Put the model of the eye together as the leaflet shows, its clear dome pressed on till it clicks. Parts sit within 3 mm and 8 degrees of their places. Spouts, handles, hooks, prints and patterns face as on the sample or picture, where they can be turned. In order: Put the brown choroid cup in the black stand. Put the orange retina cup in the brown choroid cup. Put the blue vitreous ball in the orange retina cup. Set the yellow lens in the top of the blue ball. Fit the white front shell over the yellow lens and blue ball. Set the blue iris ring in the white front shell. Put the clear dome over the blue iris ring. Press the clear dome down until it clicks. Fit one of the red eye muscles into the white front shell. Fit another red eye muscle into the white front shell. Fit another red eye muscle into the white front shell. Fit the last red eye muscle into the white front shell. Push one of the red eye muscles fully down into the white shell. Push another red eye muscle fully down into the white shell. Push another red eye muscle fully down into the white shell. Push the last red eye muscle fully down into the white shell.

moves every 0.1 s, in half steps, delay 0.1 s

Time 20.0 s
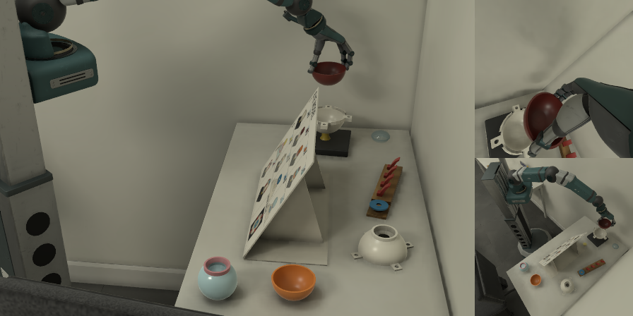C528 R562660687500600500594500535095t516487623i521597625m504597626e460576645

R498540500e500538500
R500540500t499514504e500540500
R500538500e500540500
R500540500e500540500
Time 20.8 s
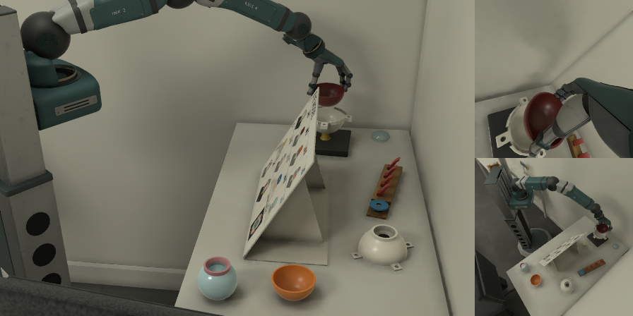C528 R562677688500600500594500535095t516488623i521597625m504598626e459593645

R500526500e498528500
R500514498e498520498
hold
R498500500t498514503
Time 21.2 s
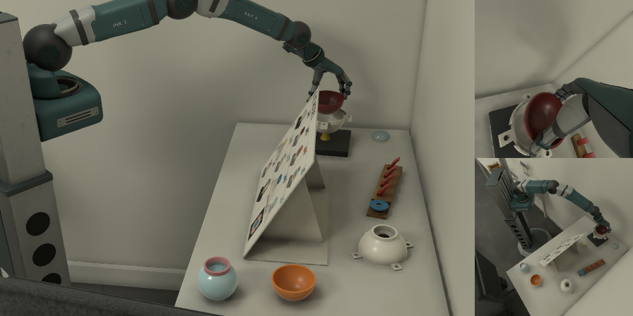C528 R562681687500600500594500535095t516488623i521597625m504598626e459597645

hold
hold
hold
hold
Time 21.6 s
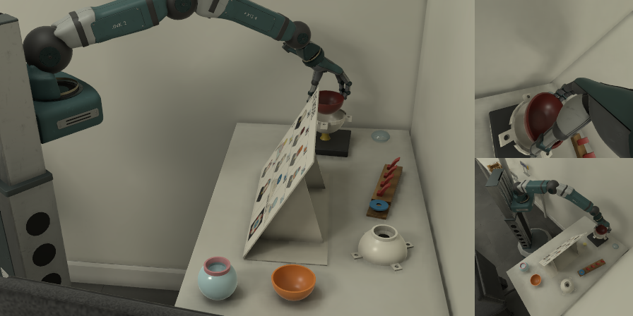C528 R562681687500600500594500535095t514487623i521597625m504598626e459597645

Rt501514504
hold
hold
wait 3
R500506500
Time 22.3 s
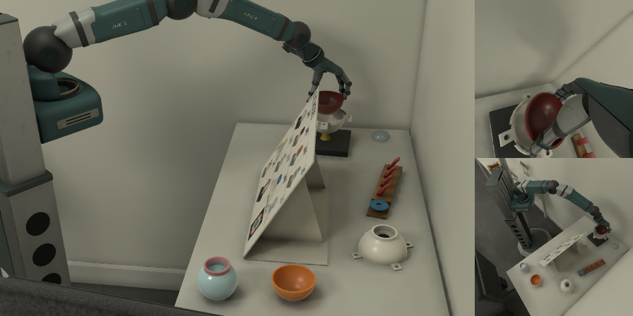C528 R562681687500600500594500535095t515487623i521597625m504597626e459597645

R502514500
R502530500
R502542502
R502538502
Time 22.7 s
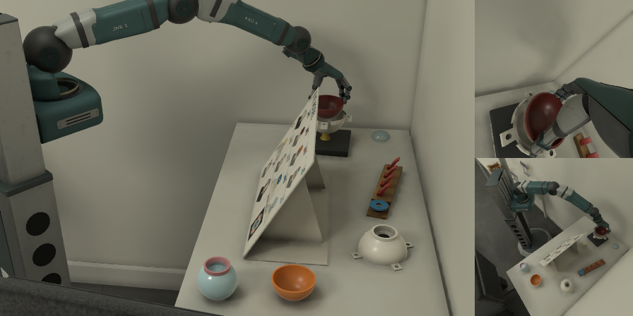C528 R563687688500600500594500535095t515487623i521597625m504597626e460601645

R500528500
R500516500
hold
R500502500
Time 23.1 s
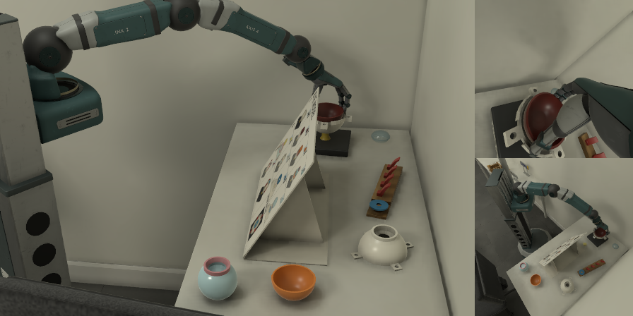C528 R563691688500600500594500535095t515487623i521597625m504597626e461604646

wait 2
Rt500507502i500496501m500498500
Rt499500500i500500501m500500501
Rt500498499i500502500m500502500
Rt500497499i500504500m500505500
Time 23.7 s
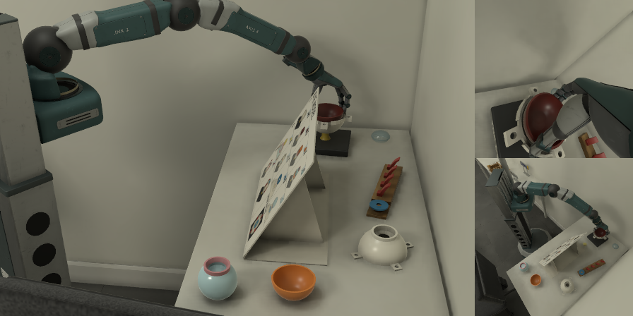C528 R563691688500600500594500535096t515485622i521598625m504597626e461604646

Rt500492496i500513497m500513498
Rt500496498i500511497m500515497
Rt500502500i500505498m500517496
Rm500517496
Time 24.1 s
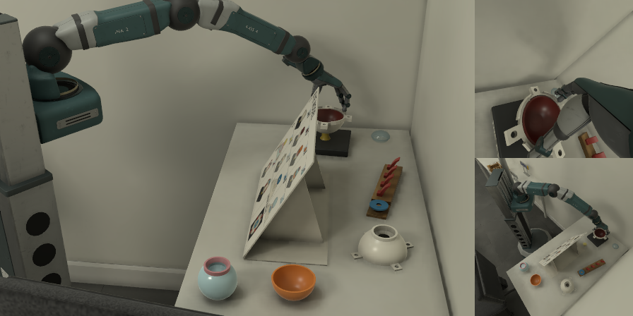C528 R563691688500600500594500535096t515481620i521608623m504610624e461604646

Rm500502499
Rm500496501
hold
hold
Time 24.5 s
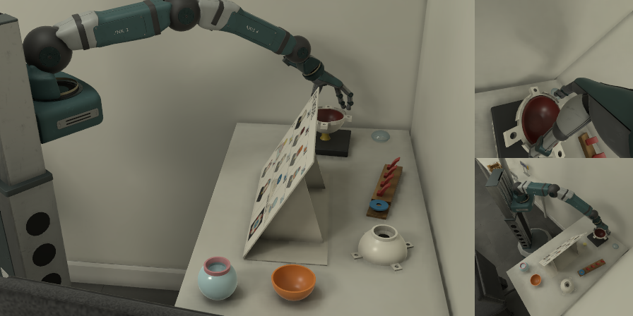C528 R563692688500600500594500535096t515485621i521605624m504611623e461604646

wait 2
R500492500
R500482496
R508464475498502502500
R520452447496504502500
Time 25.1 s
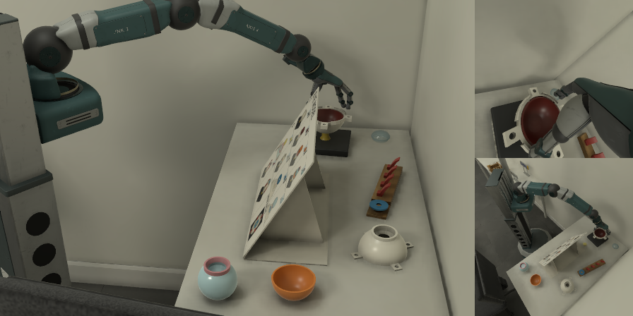C528 R563689687500600500594500535096t515484621i521605624m504610623e461602645

R527454416494504502500
R531464394490504501500
R527474384490504501500
R526476380488502501500
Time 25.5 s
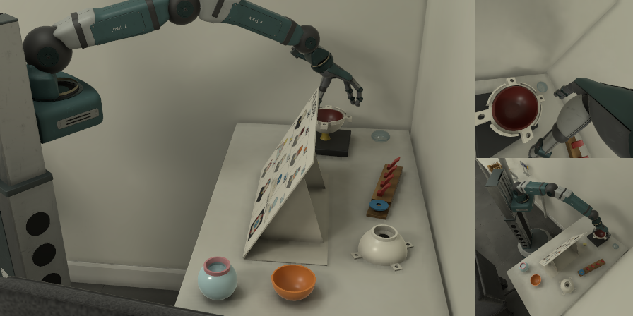C528 R569679664499600493595503531096t515484621i521605624m504610623e462598636

R520480377488500501500
R516480377488500501500
R512482375488500501500
R508482374486498501500
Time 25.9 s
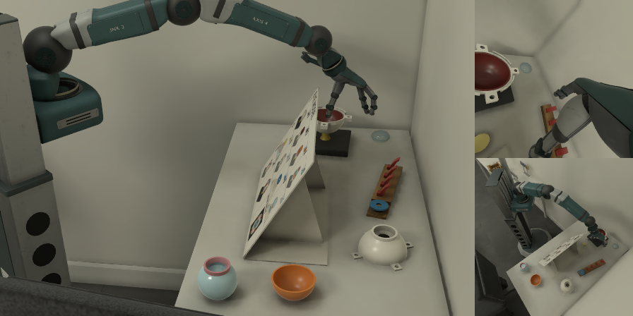C528 R573676641498599485595506531096t515484621i521605624m504610623e463595625

R504482374486498501500
R502482376488500501500
R500484376488500501500
R498484375488500501500
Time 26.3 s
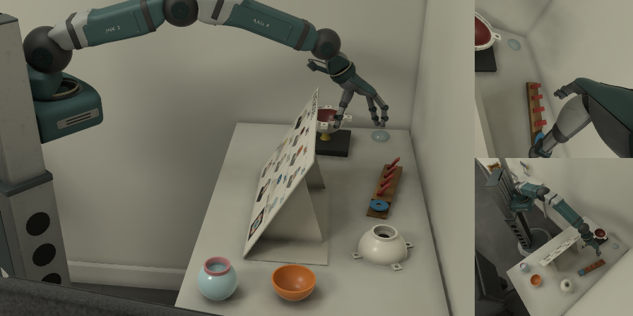C528 R573672614498597476595510531096t515484621i521605624m504610623e463593614

R494484375488500503500
R490484375488500503500
R488486375490500503500
R486488374490502501500
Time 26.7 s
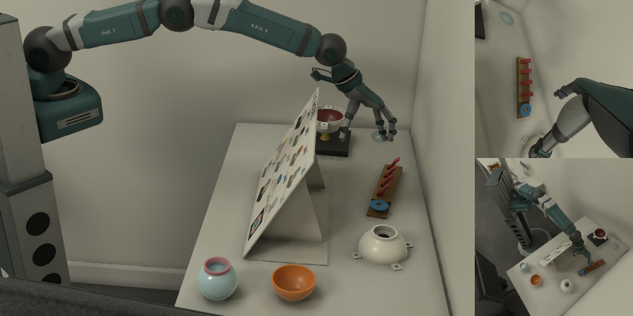C528 R572668587496595468594514530096t515484621i521605624m504610623e462594603

R482490374490504501500
R478490374492504503500
R474492376494506504500
R470496377494510502500
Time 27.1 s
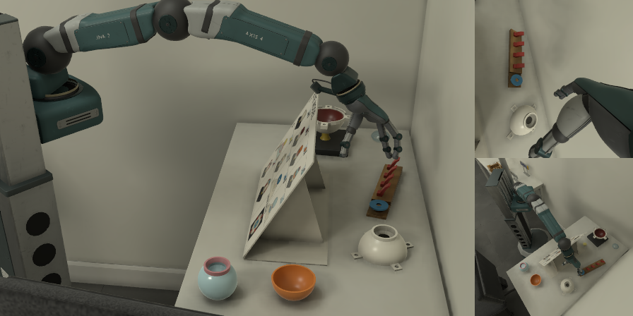C528 R568666561493592462595518526096t515484621i521605624m504610623e461597592

R464502379496512500500
R455508380498514500500
R449516386500520498500
R442524395502524496500
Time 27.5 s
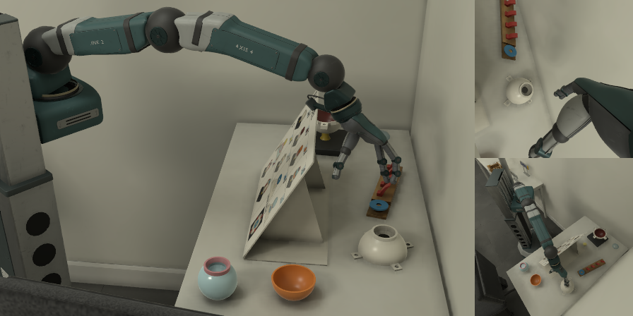C528 R559667535489591461597519516096t515484621i521605624m504610623e457598581

R435536411506530494500
R430548426509534491500
R426560446513538487500
R427568464515540485500
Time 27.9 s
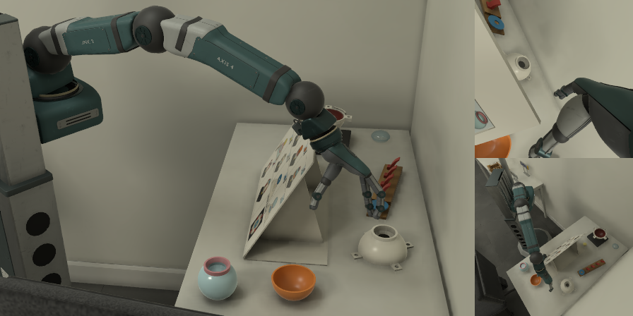C528 R545676517486594469599513494096t515484621i521605624m504610623e451592574

R430572478515542485500
R433572489515540483500
R440568497515536483500
R450558502513532487500
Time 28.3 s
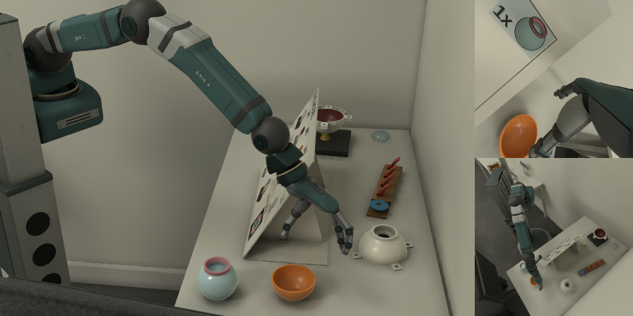C528 R530692514491598484594503465096t515484621i521605624m504610623e447588570

R466540503509522491500
R480524500504512494500
R492510499
hold
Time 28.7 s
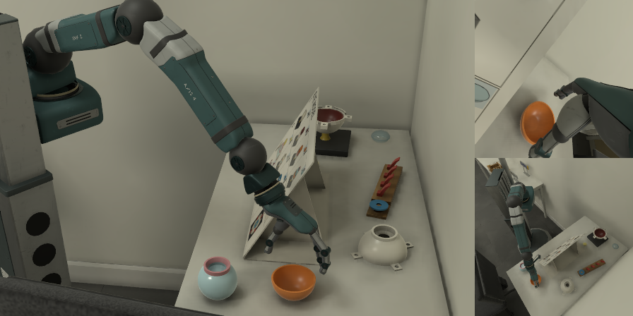C528 R524700515495600491588500452096t515484621i521606624m504610623e446589569

hold
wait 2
R498504498t501502501i500499500m500499500
R498512494500502500500t501508503i500495502m500496501
R499524492t500503502i500501500m500499500
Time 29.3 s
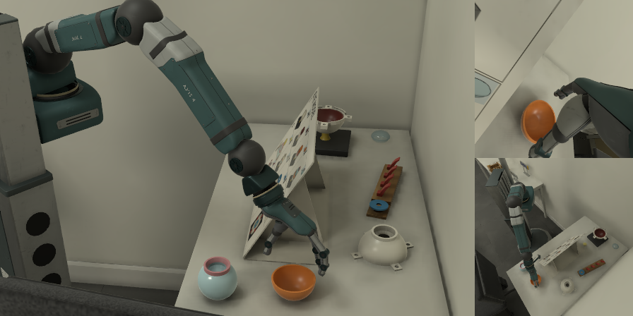C528 R524701514495599491588500452096t515487622i521602626m504609624e446590568

R501534492t500507502i500498501m500497501
R500536496t500498500i500504499m500499501
R498532500
R500520500
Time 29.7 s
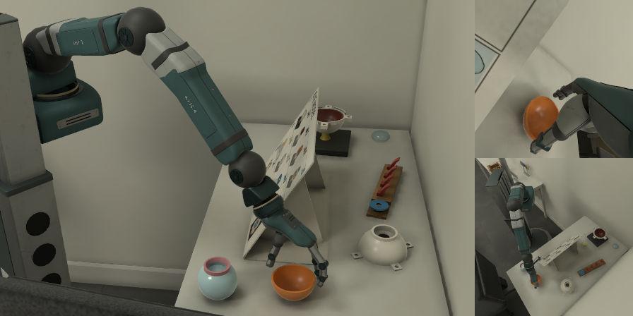C528 R524707513495599491587500451096t515489623i521603625m504607625e448595567

R500510500
R500504500i500501500
hold
hold
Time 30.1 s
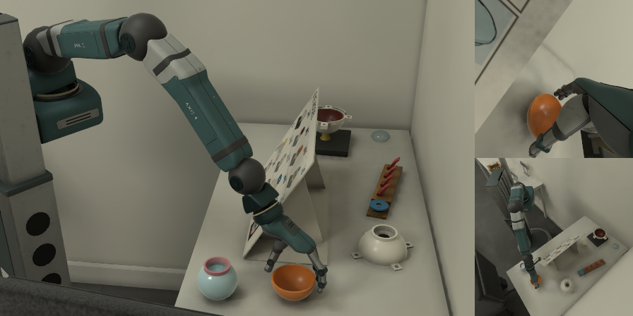C528 R524710513495599491587500451096t515487623i521605624m504607625e448597567

hold
Rt500512502i500489501m500488501
Ri500488501
Rt500512501i500488500m500488500
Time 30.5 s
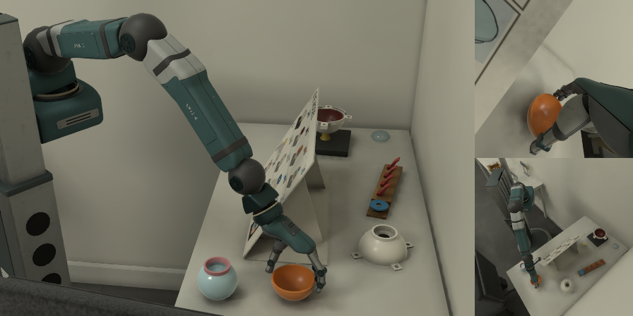C528 R524710513495599491587500451088t515494624i521597626m504598626e448597567

Rt500502501i500501500m500501500
Rt500507502i500499501m500502500
Rt500512502i500496501m500501500
Rt500512502i500492502m500497500
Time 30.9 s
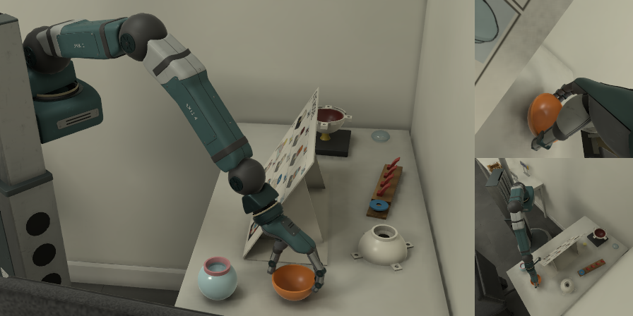C528 R524710513495599491587500451088t515496625i521598625m504599626e448597567

Rm500496500
hold
hold
R500496500i499492501
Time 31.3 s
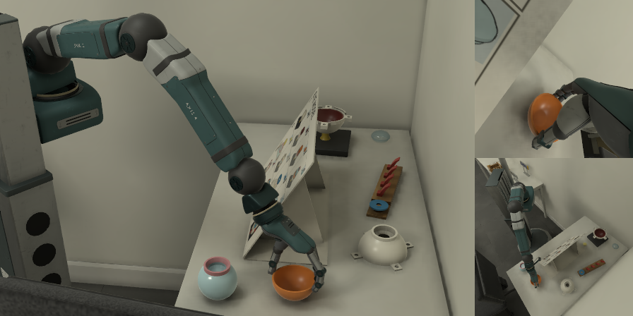C528 R524709513495599491587500451087t515496625i521598626m504598625e448597567

R500488500
R504464500
R510438499500496502500
R524414498495488508500
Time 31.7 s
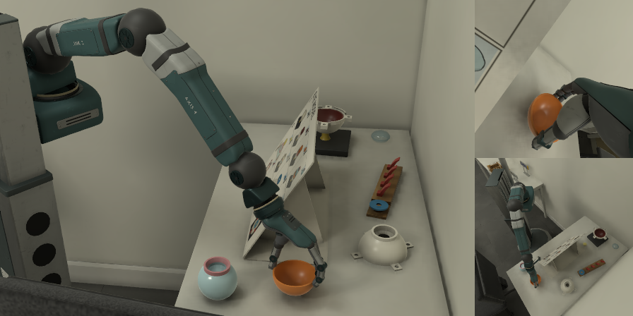C528 R525702513495599491588500452087t515496625i521597626m504598625e447592568

R540402497493478511500
R558404501491472513500
R568414507489468513500
R575426520487466511500
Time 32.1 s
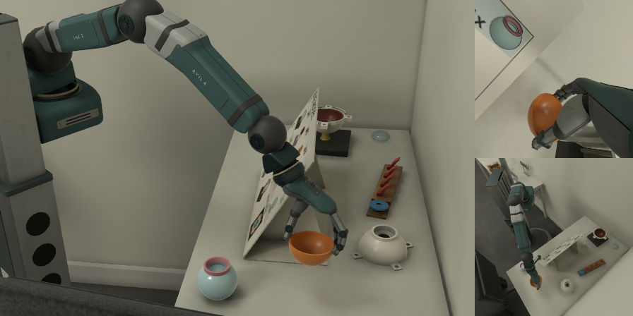C528 R536682513488598482595506470087t515496625i521597626m504598625e448589571

R579436534487466509500
R580450553489468507500
R579464571492470505500
R571478588496474504500
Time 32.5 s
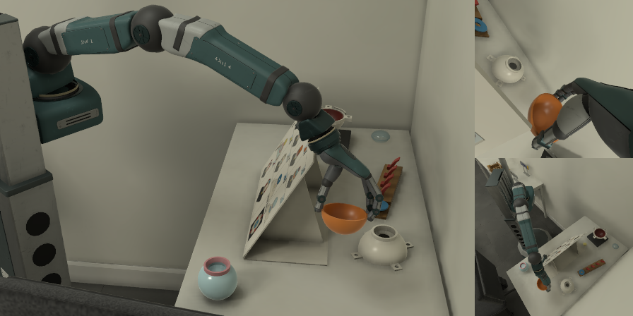C528 R553671523488595471599511493087t515496625i521597626m504598625e455597577

R562490599498480502500
R552498606502484500500
R543506614504486500500
R537508617506490500500
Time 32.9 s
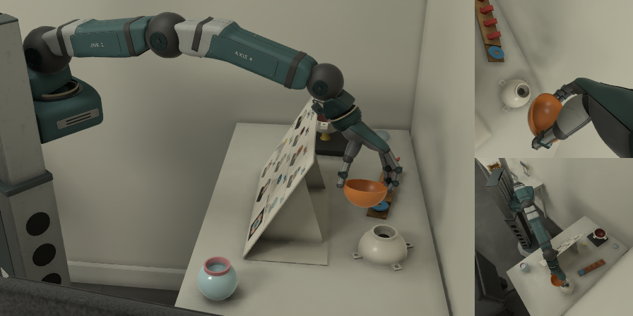C528 R565670546490595470599512507087t515496625i521597626m504598625e460601587

R531510617506492500500
R523510618506492502500
R518510620508492503500
R516510622508492505500
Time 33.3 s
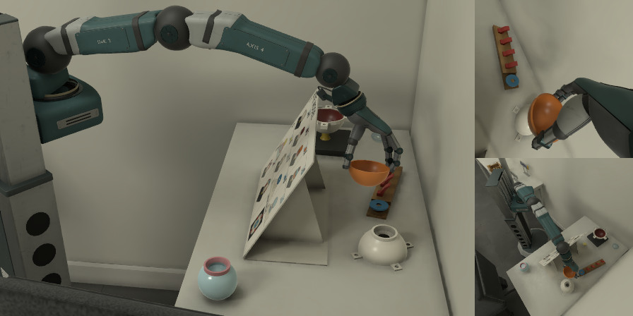C528 R570673574490596475598513514087t515496625i521597626m504598625e463600597

R512510621508492505500t501510501
R510510621508492505500
R506508621506492504500
R504508623506492504500
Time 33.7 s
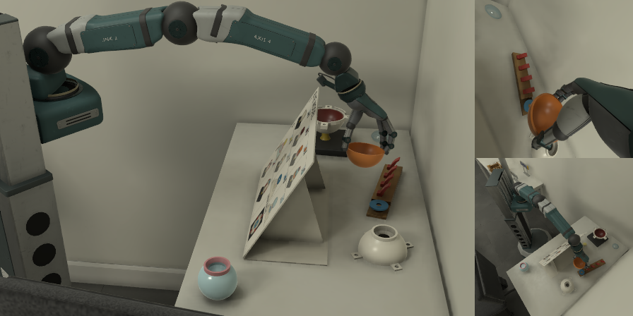C528 R572675597489597478597516520087t516496624i521597626m504598625e465601608

R502506623506492504500
R500506622504490502500
R498504622504490502500
R494504622504490502500
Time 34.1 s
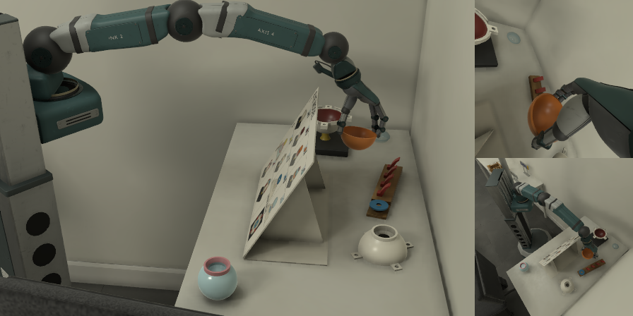C528 R572676623488597481594517528087t516496624i521597626m504598625e466603619

R492506622504488500500
R490504622504488496500
R486504621504488494500
R482504621505486490500
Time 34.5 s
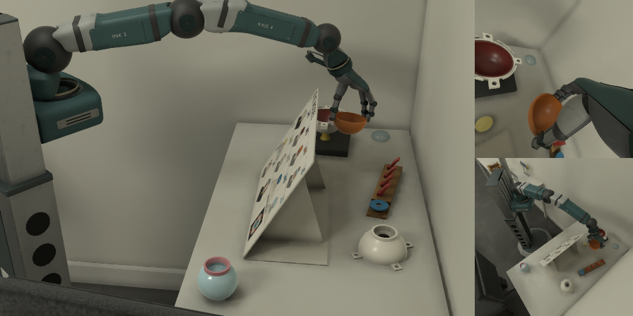C528 R570677652492598483591514538087t516496624i521597626m504598625e465603630

R478508621505488488500
R474510618507490489500
R471512614509490489500
R472512600509492491500
